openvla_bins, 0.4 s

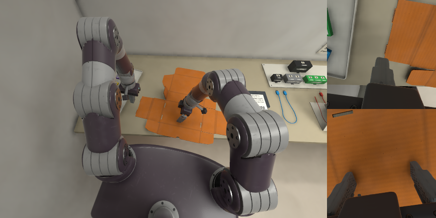R 103 24 906, -25 41 87, 22 -86 47, 94. L -173 -50 852, -2 56 83, 97 20 -11, 0. Base. Camera 824, 0 -48 -88

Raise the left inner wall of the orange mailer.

128 128 128 128 128 128 255 129 139 186 135 130 127 1 128 128 128
